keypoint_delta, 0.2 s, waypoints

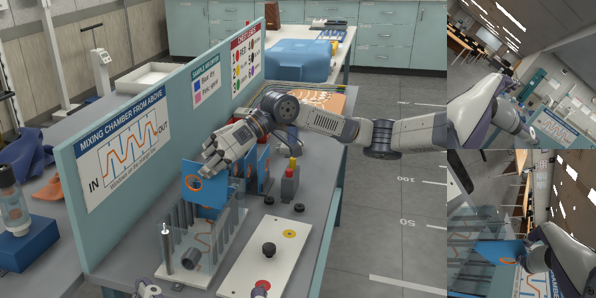R -57 472 827, -72 68 16, -38 -19 -90, 0, tips 11 41 123, 22 52 125, 8 55 125, -10 38 59, -22 42 51. L -31 306 296, -25 3 97, 92 31 23, 96, tips 15 12 123, 21 -106 124, 4 -106 125, -13 -107 122, -28 -104 102. Base. Camera 674, -2 45 89, 100 4 0

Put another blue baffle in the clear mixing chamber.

R485517505518517498513515490t511524490i498487494m497487493r500500500l500500500 L499500500 B500500500
